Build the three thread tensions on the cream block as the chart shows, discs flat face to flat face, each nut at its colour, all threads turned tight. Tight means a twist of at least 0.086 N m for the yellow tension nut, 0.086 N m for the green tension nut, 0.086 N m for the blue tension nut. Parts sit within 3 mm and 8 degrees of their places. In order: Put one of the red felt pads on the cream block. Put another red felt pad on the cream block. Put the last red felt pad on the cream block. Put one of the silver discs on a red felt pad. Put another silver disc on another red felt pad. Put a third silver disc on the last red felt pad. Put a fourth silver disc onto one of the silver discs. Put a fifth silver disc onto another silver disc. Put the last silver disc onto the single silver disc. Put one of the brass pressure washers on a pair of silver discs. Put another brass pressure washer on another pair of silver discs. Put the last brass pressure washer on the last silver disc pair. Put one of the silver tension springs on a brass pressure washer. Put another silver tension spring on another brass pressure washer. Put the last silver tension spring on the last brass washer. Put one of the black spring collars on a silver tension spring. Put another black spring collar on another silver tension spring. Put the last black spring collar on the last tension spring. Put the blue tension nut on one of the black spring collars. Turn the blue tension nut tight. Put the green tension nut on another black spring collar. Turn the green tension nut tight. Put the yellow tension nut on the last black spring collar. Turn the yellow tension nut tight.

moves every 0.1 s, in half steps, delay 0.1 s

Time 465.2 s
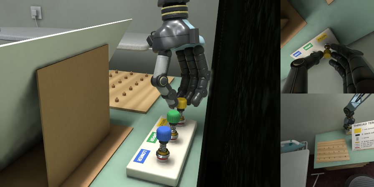C519 R524557397511598483584500555022t500476676i530517677m500522679r470517677e436405412

R499500497500450500500i500501500r500501500
R497500497499432502500i500502500m500501500r500502500
R496500498499420502500t500499500m500501500
R499500497502414501500t500497500i500504500m500503500r500504500
R500500496502416501500t500494499i500508500m500505499r500508500
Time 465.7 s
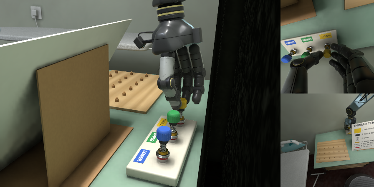C519 R523557397518598489549501587026t500474676i530519677m500524679r470519677e432405401

R500500496502418501500t500494499m500504499
R499502497502420501500t500497500r500505501e471536393
R498502495503420499500t500500501
R498502495503422499500
R501500498502426501500t500501500m500499500r500501500
